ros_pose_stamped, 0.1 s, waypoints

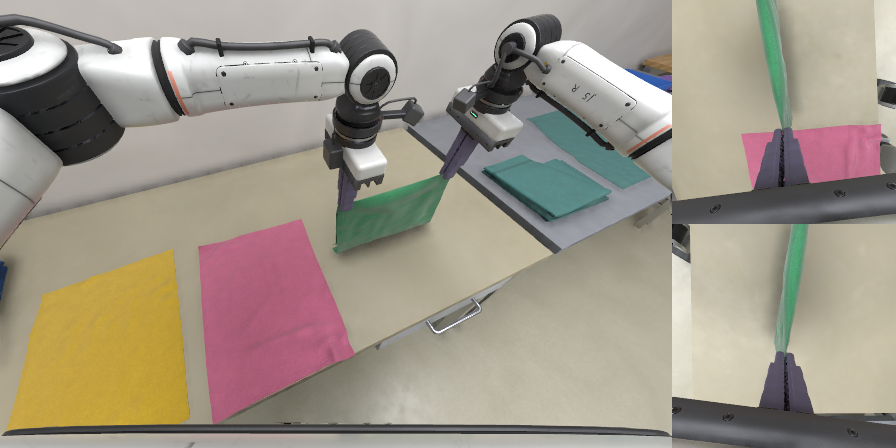R 608 -260 1012, 13 5 -99, 91 38 14, 2. L 505 -18 1013, 13 6 -99, -92 -38 -14, 3. Base. Head 0 50. Camera 147 0 1373, 64 0 -77, 0 -100 0
right_pose: {position: {x: 0.6082, y: -0.2597, z: 1.0118}, orientation: {x: 0.554, y: 0.830, z: 0.059, w: 0.039}}
right_gripper: {position: 0.0025}
left_pose: {position: {x: 0.5048, y: -0.0184, z: 1.0125}, orientation: {x: -0.829, y: 0.555, z: -0.038, w: 0.059}}
left_gripper: {position: 0.0027}
base: {forward: 0.0000, left: 0.0000, turn_left: 0.000}
head: {pan: 0.001, tilt: 0.874}

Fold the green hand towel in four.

right_pose: {position: {x: 0.6079, y: -0.2596, z: 1.0115}, orientation: {x: 0.555, y: 0.829, z: 0.056, w: 0.040}}
right_gripper: {position: 0.0009}
left_pose: {position: {x: 0.5045, y: -0.0189, z: 1.0119}, orientation: {x: -0.829, y: 0.556, z: -0.037, w: 0.058}}
left_gripper: {position: 0.0043}
head: {pan: -0.004, tilt: 0.872}
